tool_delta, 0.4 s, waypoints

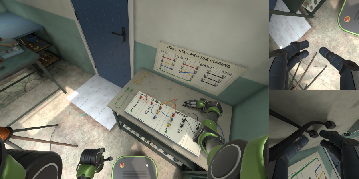R 493 858 505, -63 61 48, -76 -36 -54, 24, tips 0 -21 145, 12 20 147, -12 20 146. L -221 855 87, -7 90 43, 16 44 -89, 21, tips 0 20 145, 12 -19 147, -12 -19 147. Base. Head 0 53. Camera 1661, 0 80 60, 100 0 0

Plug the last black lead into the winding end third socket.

R502499504500500500496t500503500i500496500m500496500 L499501500499500501499t500500500i500500500m500499500 B500500501 E499500
